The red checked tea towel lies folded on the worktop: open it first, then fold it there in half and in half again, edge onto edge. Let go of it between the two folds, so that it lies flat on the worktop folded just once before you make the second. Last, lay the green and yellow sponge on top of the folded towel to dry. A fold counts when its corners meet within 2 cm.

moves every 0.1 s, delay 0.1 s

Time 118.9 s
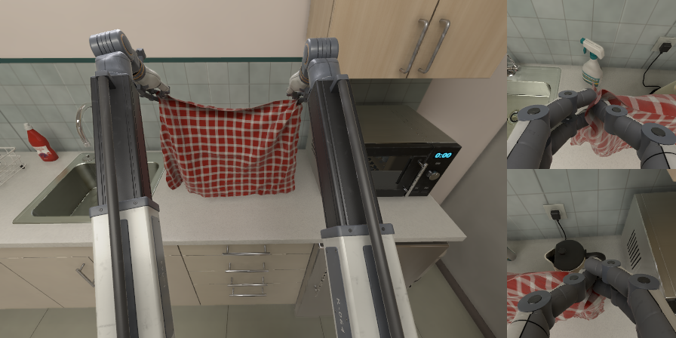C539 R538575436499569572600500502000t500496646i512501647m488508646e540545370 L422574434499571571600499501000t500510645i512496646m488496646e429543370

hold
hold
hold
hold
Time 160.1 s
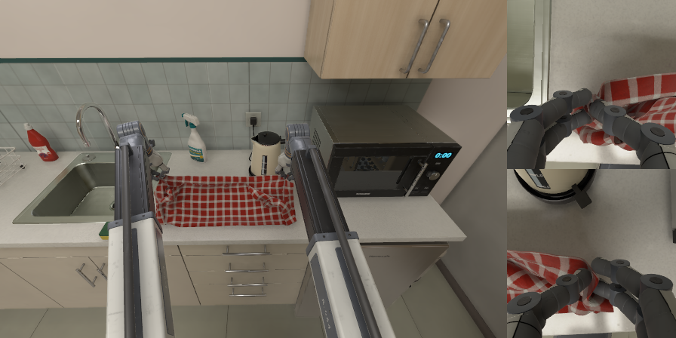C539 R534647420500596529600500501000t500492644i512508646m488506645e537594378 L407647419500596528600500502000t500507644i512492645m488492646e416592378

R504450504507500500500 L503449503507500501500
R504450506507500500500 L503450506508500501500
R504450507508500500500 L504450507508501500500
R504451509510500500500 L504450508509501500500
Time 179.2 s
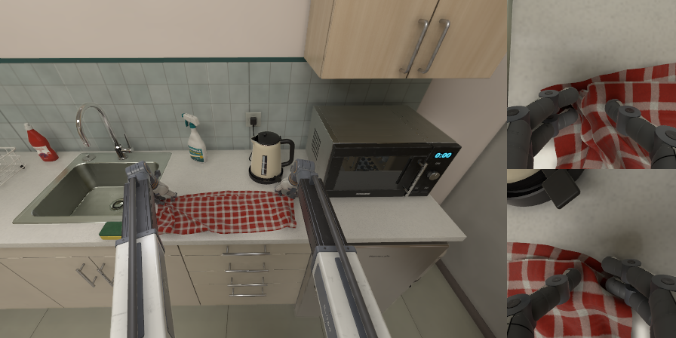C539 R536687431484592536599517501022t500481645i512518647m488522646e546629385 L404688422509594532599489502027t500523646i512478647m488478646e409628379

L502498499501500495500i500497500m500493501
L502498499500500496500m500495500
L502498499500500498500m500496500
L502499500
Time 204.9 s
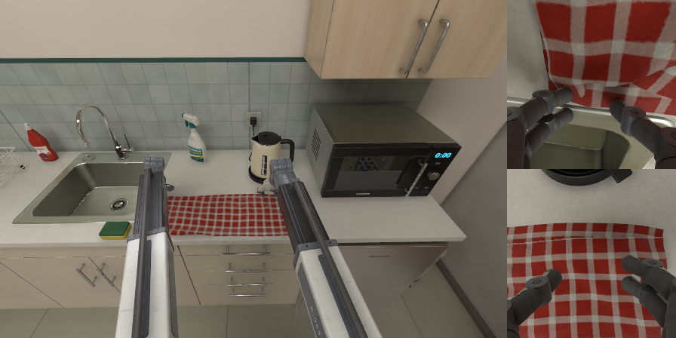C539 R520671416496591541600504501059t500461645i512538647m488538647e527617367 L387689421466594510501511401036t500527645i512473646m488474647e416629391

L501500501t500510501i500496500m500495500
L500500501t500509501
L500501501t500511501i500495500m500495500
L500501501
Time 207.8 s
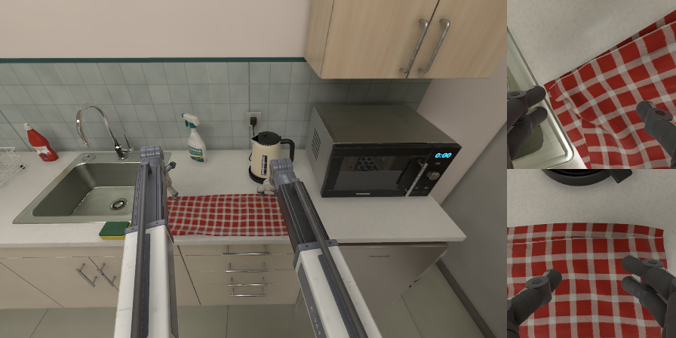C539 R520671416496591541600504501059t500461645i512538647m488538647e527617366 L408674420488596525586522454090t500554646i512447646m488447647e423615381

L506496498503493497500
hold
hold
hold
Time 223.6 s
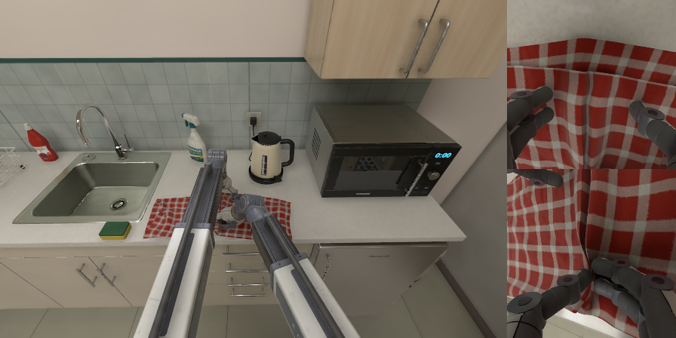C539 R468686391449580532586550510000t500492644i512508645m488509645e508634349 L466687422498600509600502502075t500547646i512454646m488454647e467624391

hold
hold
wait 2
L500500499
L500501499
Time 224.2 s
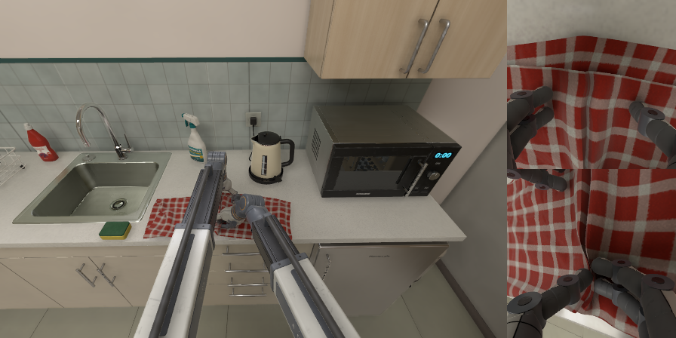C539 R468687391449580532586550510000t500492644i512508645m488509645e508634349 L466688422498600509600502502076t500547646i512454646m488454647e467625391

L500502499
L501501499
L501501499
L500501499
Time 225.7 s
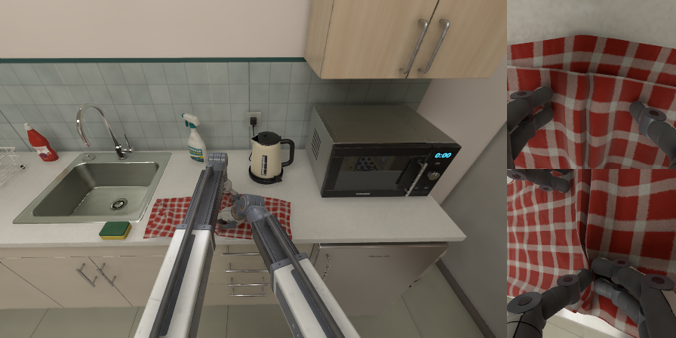C539 R468686391449580532586550510000t500492644i512508645m488509645e508635349 L466690422497600508600503502075t500547645i512455646m488454646e467627392

Lt500479498i500516499m500518499
hold
Li500509499m500511500
Lt500497500i500505500
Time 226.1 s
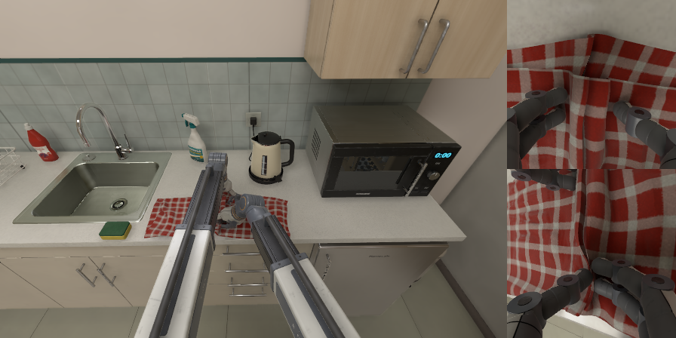C539 R468686391449580532586550510000t500492644i512508645m488509645e508635349 L466690422497600508600503502041t500528644i512470646m488468645e467627392

Lt500502501i500500501m500502501
L501502499501500500500t500509502i500493501m500495501
Lt500513502i500489501m500490502
Lt500513502m500490502
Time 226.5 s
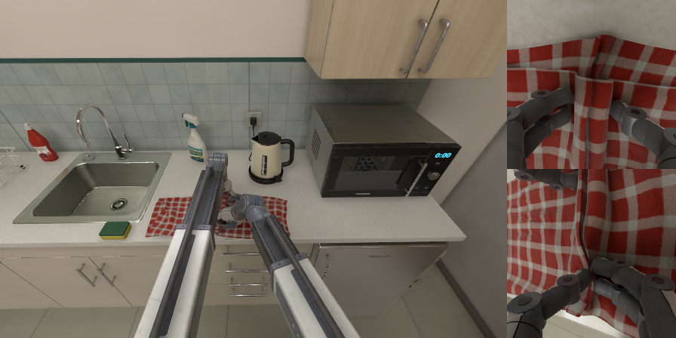C539 R468686391449580532586550510000t500492644i512508645m488509645e508634349 L466690422497600508600503502038t500527644i512472646m488472645e467627392

L500502500t500512501i500494500m500490501
Lt500510501m500491501
L500502499m500492501
Lt500503501m500497501
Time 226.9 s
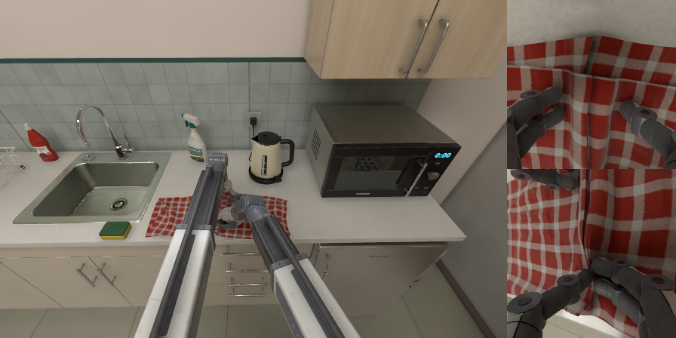C539 R468686391449580532586550510000t500492644i512508645m488509645e508635349 L466690422497600509600503502058t500538645i512463646m488464646e467627392

L500502499t500491500i500506500m500507500
Lt500482497i500513498m500514498
Lt500475495i500517497m500520497
L500501499t500478494i500517496m500519496
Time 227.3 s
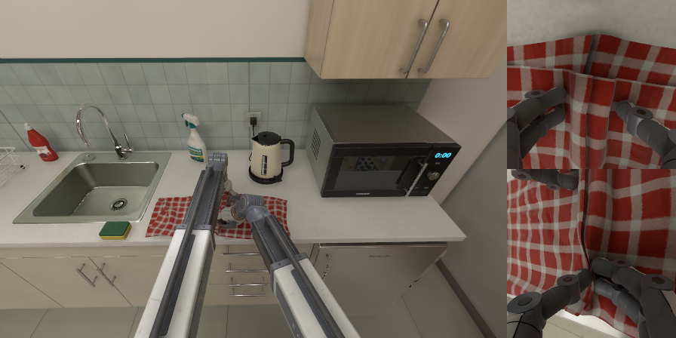C539 R468686391449580532586550510000t500492644i512508645m488509645e508635349 L466690422497600509600503502042t500529644i512471645m488469645e467627392

Lt500489498i500511499m500512499
L500501499t500498501i500505501
Lt500502503i500501502m500502502
L500501499t500503503m500500502
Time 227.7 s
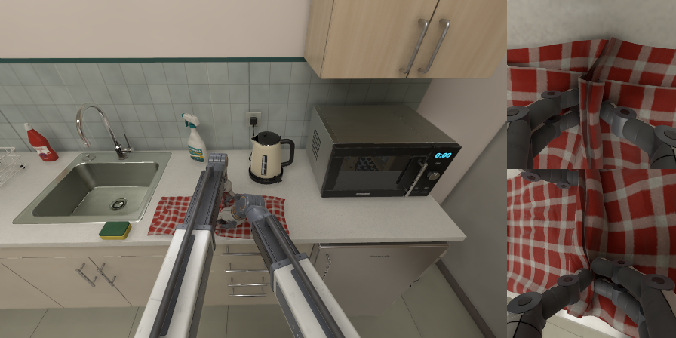C539 R468686391449580532586550510000t500492644i512508645m488509645e508634349 L466691422497600509600503502015t500515642i512483644m488483643e467627391

Lt500503502i500499501
L501502499m500499502
Lt500505502i500497501m500496502
Lt500510502i500492501m500491502
Lt500513502i500489501m500488502
Lt500513502m500487502
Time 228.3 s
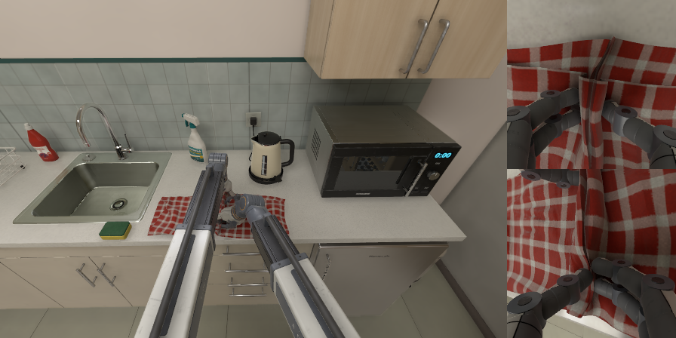C539 R468686391449580532586550510000t500492644i512508645m488509645e508635349 L466690422497600509600503502019t500518644i512480646m488483645e467627392

L500502499t500512502m500488502
Lt500511502i500497500m500490502
L500502499t500510501m500491501
Lt500504501i500499500m500496501
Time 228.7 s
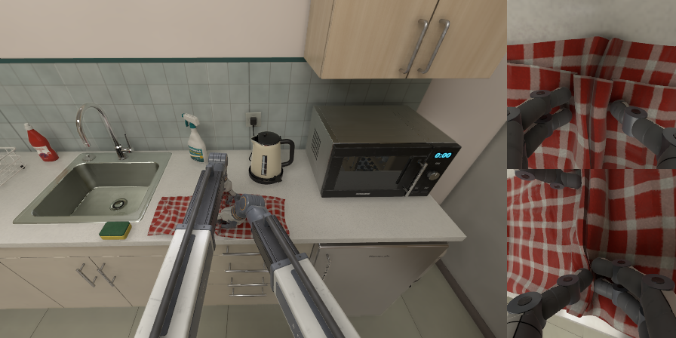C539 R468686391449580532586550510000t500492644i512508645m488509645e508635349 L466690422497600509600503502039t500528645i512472646m488472646e467627392

Lt500493499i500506499m500505499
L500502499t500483496i500512497m500513497
Lt500477493i500517496m500519496
Lt500481494i500514496m500516496
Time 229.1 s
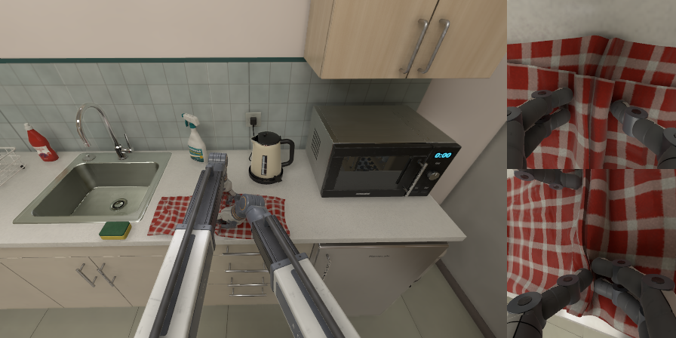C539 R468686391449580532586550510000t500492644i512508645m488509645e508635349 L466690422497600509600503502032t500525644i512476645m488474645e467627392

Lt500489497i500510498m500511498
L501500499t500498501i500504500m500504500
L500500499t500503503i500500502m500500502
L500501499t500504504i500499502m500498503
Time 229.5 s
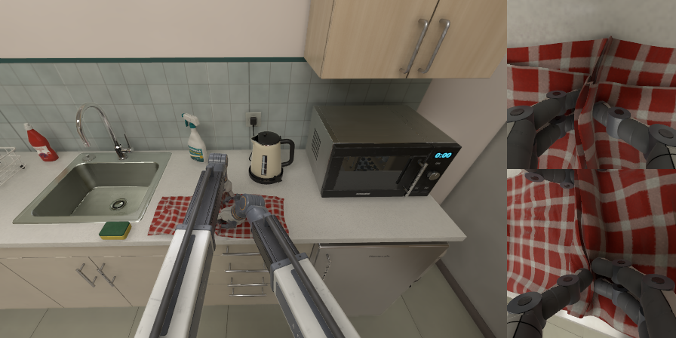C539 R468686391449580532586550510000t500492644i512508645m488509645e508634349 L466691422497600509600503502004t500509641i512488643m488488643e467627391

Lt500504503i500498502
Lt500504503m500497503
hold
Lt500504502i500499501
Lt500506502i500497501m500495502
Lt500509502i500495501m500493502
L500502499t500511503i500493501m500491502
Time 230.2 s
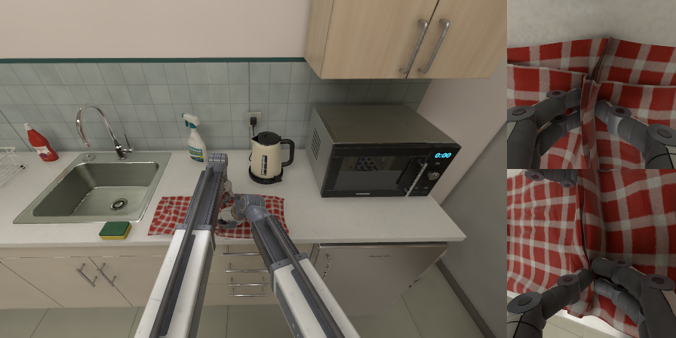C539 R468686391449580532586550510000t500492644i512508645m488509645e508635349 L466690422497600509600503502006t500511643i512487645m488489644e467627392

Lt500510503i500493501m500491503
L500502499t500510503i500494501m500491503
Lt500505502i500499500m500495502
L501502499t500498500i500505499m500501500
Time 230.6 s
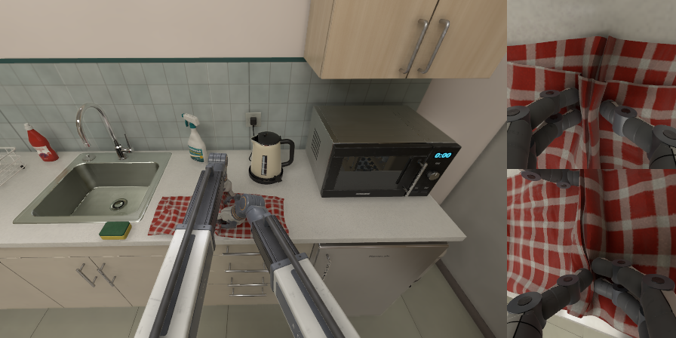C539 R468686391449580532586550510000t500492644i512508645m488509645e508635349 L466690422497600509600503502019t500518644i512480646m488483645e467627392

Lt500491497i500510497m500506498
Lt500486495i500513496m500511497
L500501499t500486494i500512496m500512496
Lt500488495i500510497m500511497
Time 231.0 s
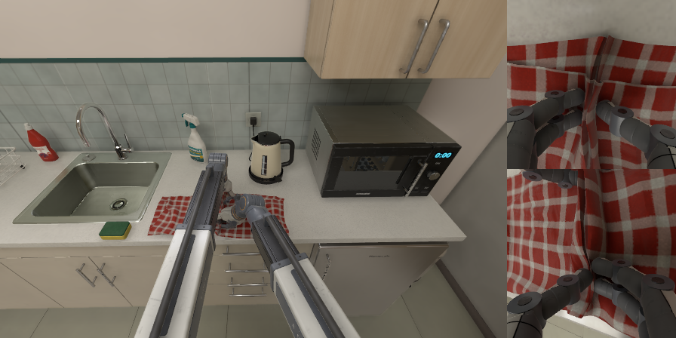C539 R468686391449580532586550510000t500492644i512508645m488509645e508634349 L466690422497600509600503502006t500511642i512488644m488487644e467627391

L500500500t500491497m500508498
L500501500t500493498i500507499m500506499
Lt500495499i500505499m500504500
Lt500497499i500503499m500503500
Lt500495499i500504499m500504500
Lt500489495i500510496m500509497
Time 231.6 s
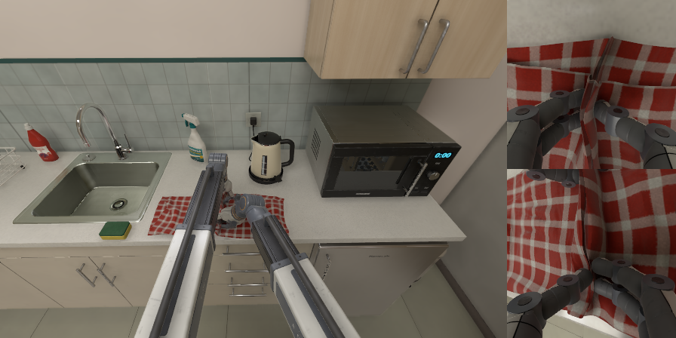C539 R468686391449580532586550510000t500492644i512508645m488509645e508634349 L466690422497600509600503502001t500509643i512490645m488491644e467627392

Lt500486493i500512495m500511496
Lt500486493i500513495
hold
Lm500511496
hold
Lt500485493
hold
Lm500512496
L500501499m500512495
hold
Li500513494
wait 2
R500494500501500499500 L500495499499501497500
R499489500501500498500 L500487499499501493500
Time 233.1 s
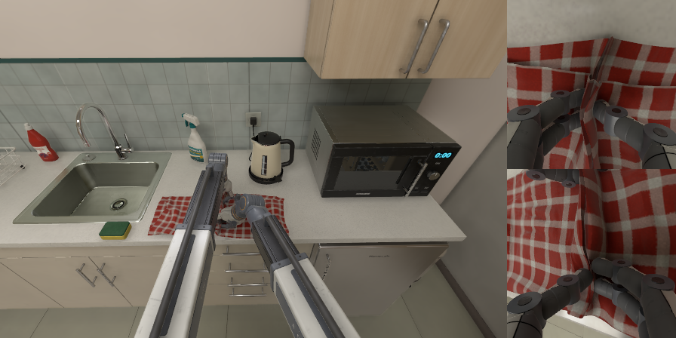C539 R468686391449580532586550510000t500492644i512508645m488509645e508634349 L466690422497600509600503502001t500508643i512490645m488491645e467627392

R499483499500500497500 L499477500499501491500
R498479498500500496500 L499471499499501490500
R498475498500501496500 L500470499499500491500t500485492m500513495
R499474499500501496500 L501471499499500492500
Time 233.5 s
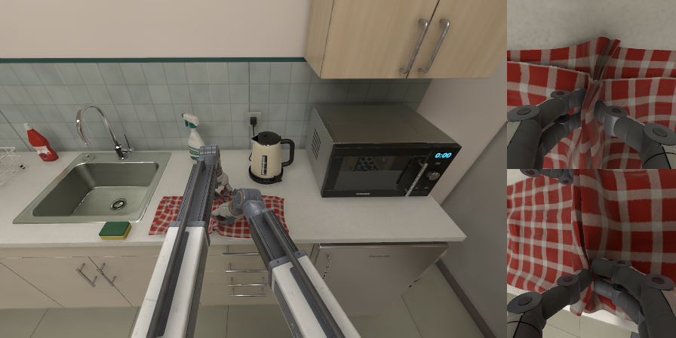C539 R468679391454582532588546510000t500492644i512508645m488509645e506629349 L466681422510599507599490500000t500508643i512490645m488491645e461621392

R500476499500501496500 L500474499499500494500
R499480499500500496500 L500478499499500495500i500514494
R499484499 L501483499499500496500
R500488499500500498500 L501487499500501497500
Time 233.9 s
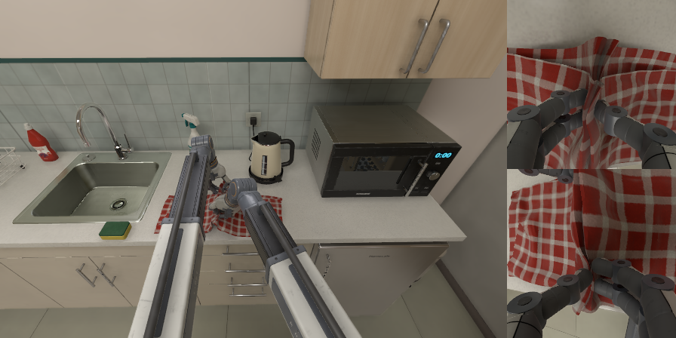C539 R467671391459585532591541509000t500493644i512508645m488509645e503620348 L466671422519598506598481501000t500508643i512491645m488491645e457612393

R500493499 Lt500484492
L500496499
hold
hold
hold
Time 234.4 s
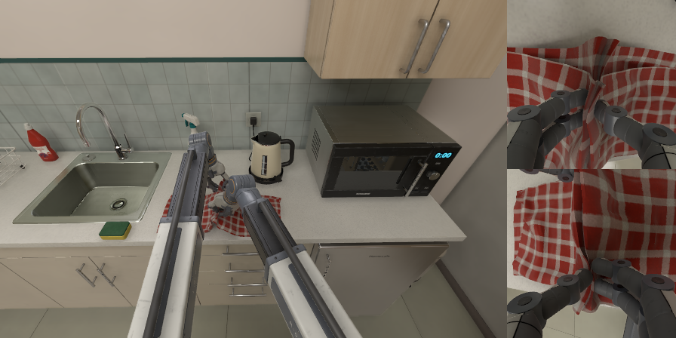C539 R467669391460586532591540509000t500493644i512508645m488509645e502617349 L467669422521598505598479500000t500508643i512491645m488491645e456610393

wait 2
R503489499 L502490499500499498500
R505479499501501500500 L504480499500499495500
R508469498 L507471499500500493500
R509464498 L509466498499500492500
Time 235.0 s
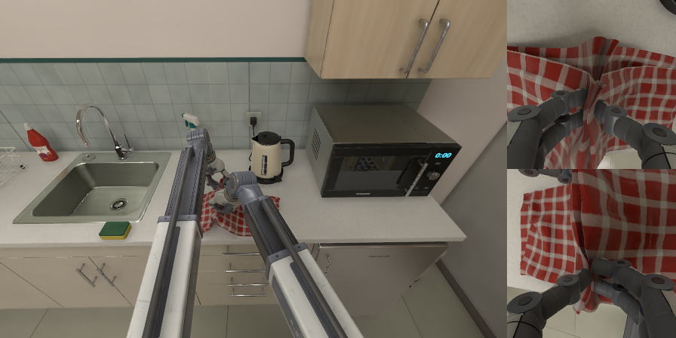C539 R469663391460585533591540508000t500493644i512508645m488509645e503614348 L468664422525597506597475501000t500508643i512491645m488491645e455607393

R512461499500500499500 L511463499500500492500
R514462499 L514463499500500494500
R517464499500500499500 L517464498500500496500
R519465499500501498500 L520465498501500497500
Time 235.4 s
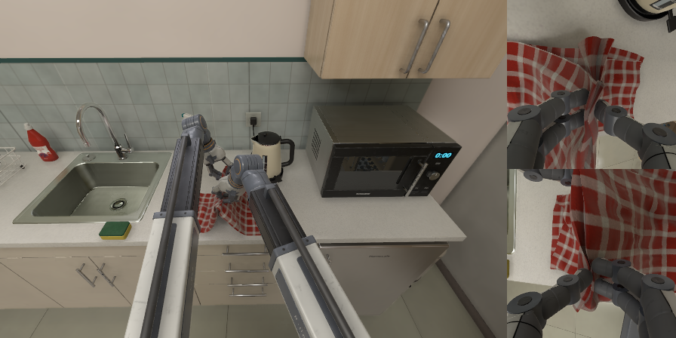C539 R474648391461586534592539508000t500493644i512508645m488509645e507602348 L473649422534594505594466501000t500508643i512491645m488491645e454597394

R521466499 L521466499
R522467499500500498500 L522467499
R525468499500500498500 L525469499501500499500
R527470499500500497500 L527471499502500499500
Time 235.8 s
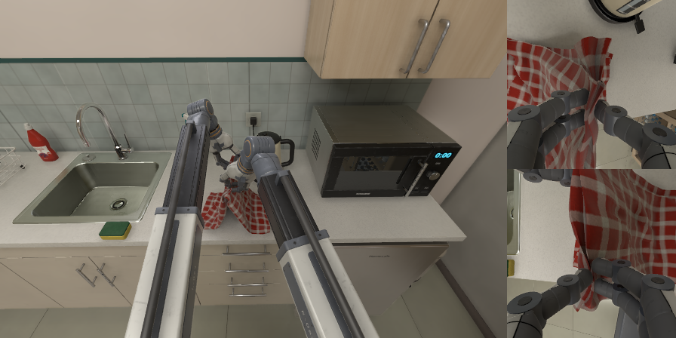C539 R483634391463587534593536508000t500493644i512508645m488509645e512590348 L482636422536593506593464501000t500508643i512491645m488491645e459585394

R529473499500501497500 L529472498502500498500
R530475499500501497500 L531474498502500498500
R532477499499501496500 L532477499503499498500
R533478499500500496500 L533479499503499498500
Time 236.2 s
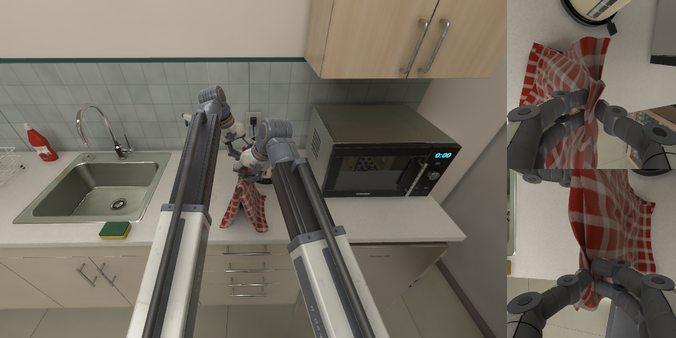C539 R495623391468588534594532507000t500493644i512508645m488509645e520580348 L494625422538592509592462500000t500508643i512491645m488491645e469576393

R533479499500500496500 L534479498503499498500
R533480499500501496500 L533480498503500498500
R529483499500501497500t500516491 L529483499503500498500
R524486499500500497500 L525485499503500498500
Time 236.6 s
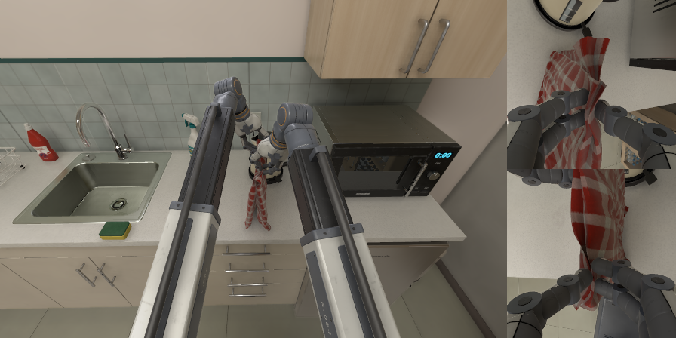C539 R509615392473590534596527506000t500493644i512508645m488509645e529572349 L508617422540591513592460499000t500508643i512491645m488491645e479570391

R519488499 L519488499502500498500
R514491499 L513491498
R507495499500501499500 L506495499
hold
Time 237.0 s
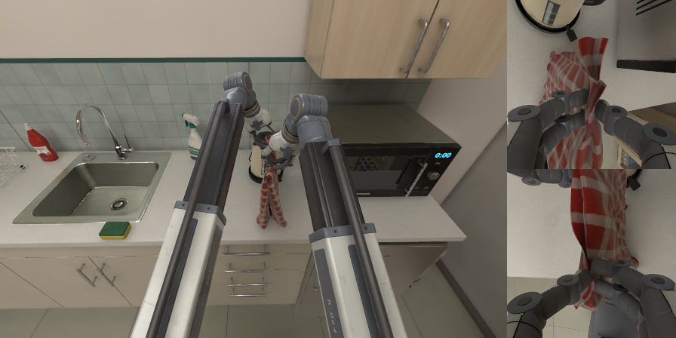C539 R516612392475591534597525506000t500493644i512508645m488509645e534568349 L515613423542590515591458498000t500508643i512491645m488491645e486567390

hold
R500499498
hold
L500498498
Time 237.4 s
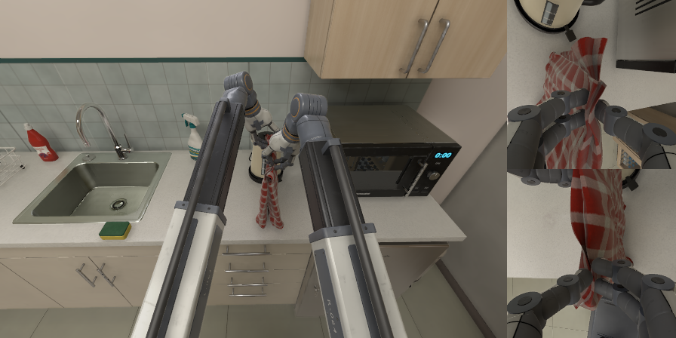C539 R516612392476591534597524505000t500493644i512508645m488509645e534567349 L516613423542590515591458498000t500508643i512491645m488491645e486567390

hold
hold
hold
hold
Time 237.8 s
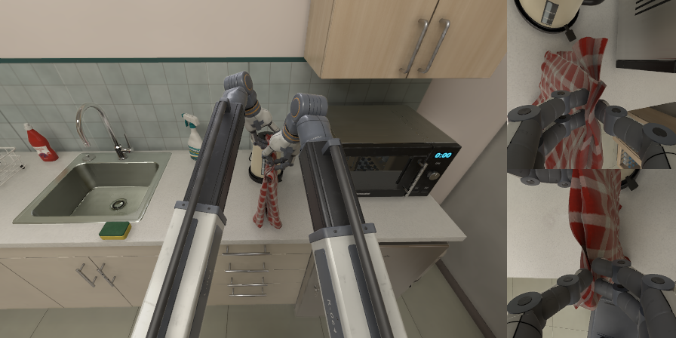C539 R516612392476591534597524505000t500493644i512508645m488509645e534567349 L516613423542590515591458498000t500508643i512491645m488491645e486567390

hold
hold
hold
hold
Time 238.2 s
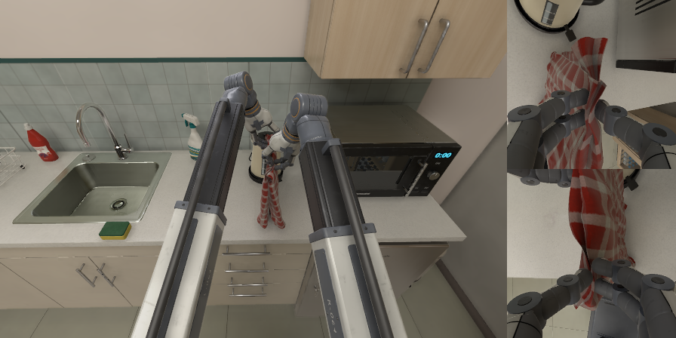C539 R516612392476591534597524505000t500493644i512508645m488509645e534567349 L516613423542590515591458498000t500508643i512491645m488491645e486567390

hold
hold
hold
hold
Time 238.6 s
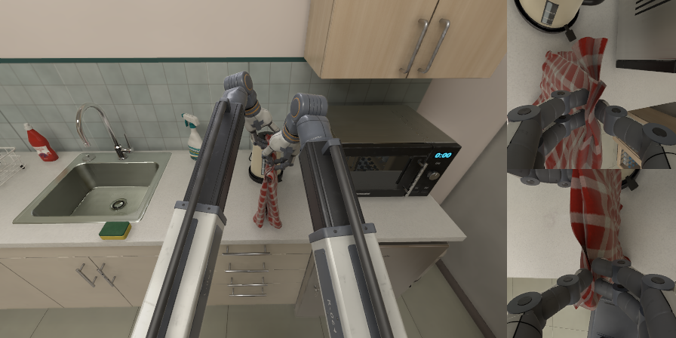C539 R516612392476591534597524505000t500493644i512508645m488509645e534567349 L516613423542590515591458498000t500508643i512491645m488491645e486567390

hold
hold
hold
hold
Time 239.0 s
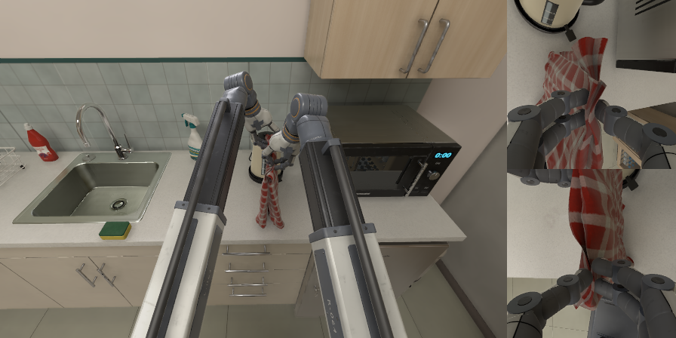C539 R516612392476591534597524505000t500493644i512508645m488509645e534567349 L516613423542590515591458498000t500508643i512491645m488491645e486567390

hold
hold
hold
hold
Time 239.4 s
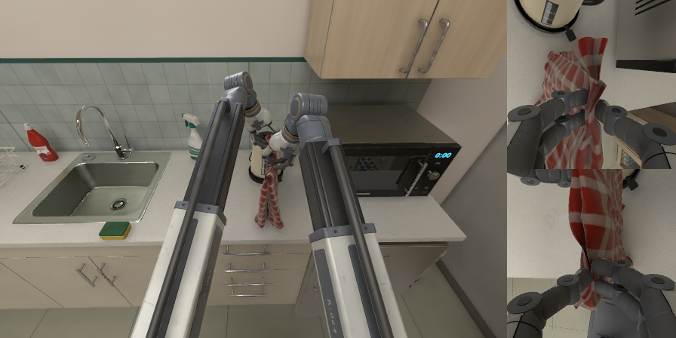C539 R516612392476591534597524505000t500493644i512508645m488509645e534567349 L516613423542590515591458498000t500508643i512491645m488491645e486567390

hold
hold
R491504498500499501500 L491504499500500501500
R481510498500499502500 L482510499
R472516499500499503500 L472515499498500502500
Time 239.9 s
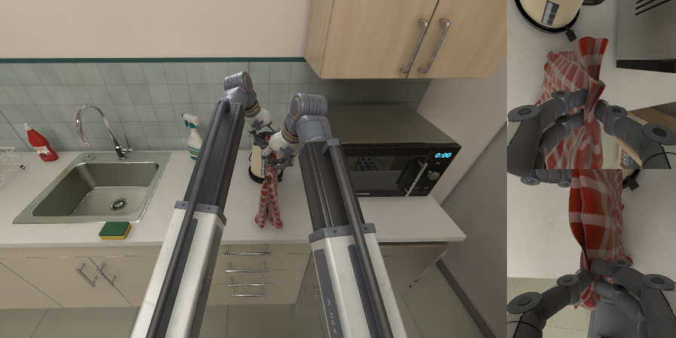C539 R515612392475591534597525506000t500493644i512508645m488509645e534568349 L514614423541590515591458498000t500508643i512491645m488491645e485567390

R467519499500499503500 L467519499497500502500
R465522498500499504500 L465521499497500502500
R465523498500499504500 L466523498498501502500
R467524498500499504500 L467523498498501503500
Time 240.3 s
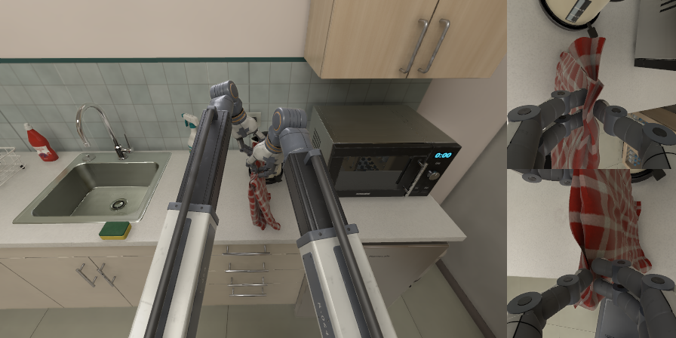C539 R502621391471590533596529507000t500493644i512508645m488509645e525576349 L501622423539591512592461499000t500508643i512491645m488491645e475573391

R467524499500499504500 L467524499498500503500
R468524499501500504500 L467525499497500502500
R468525499501500503500 L468525499
R469526498501500503500 L469526499498500500500
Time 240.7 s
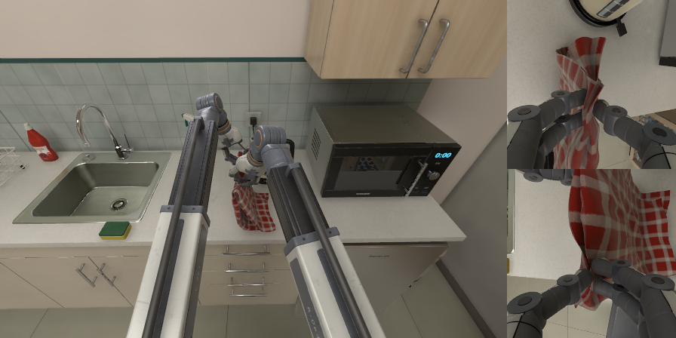C539 R488631391465588533594534508000t500493644i512508645m488509645e516586349 L487633422536593509593463500000t500508643i512491645m488491645e465582392

R470527498501499503500 L470526499
R471528498 L470528499499501500500
R471529498501500502500 L470528499499501500500
R471529498501500502500 L470528499
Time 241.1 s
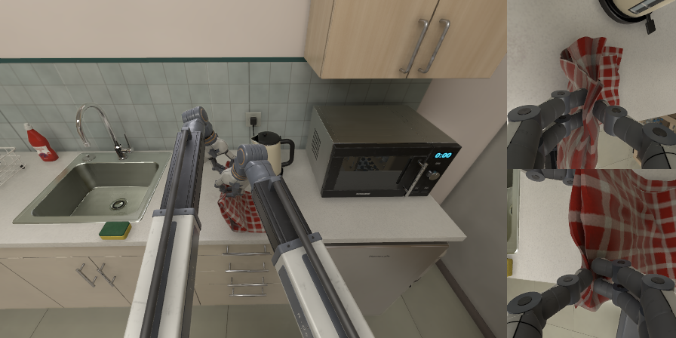C539 R475643391462586533592537509000t500493644i512508645m488509645e507596348 L474645422537593506593463500000t500508643i512491645m488491645e454592393

R471528499501500502500 L471528498499500499500
R471528499502500502500 L471528498
R471528498502500502500 L470528499500500499500
R470528498501500502500 L470527499500500498500
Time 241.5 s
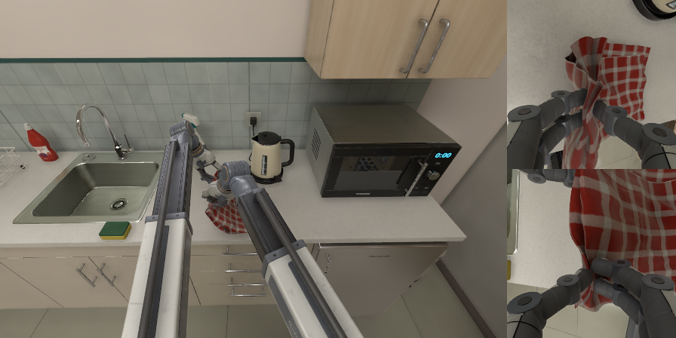C539 R462656391460585535591539509000t500493644i512508645m488509645e498607348 L462658422538592505592462500000t500508643i512491645m488491645e442603394

R469527498501500502500 L470527499
R469526498502500502500 L469526499500500498500
R469525498 L468525499500500498500
R469525499501500502500 L467525499500500498500
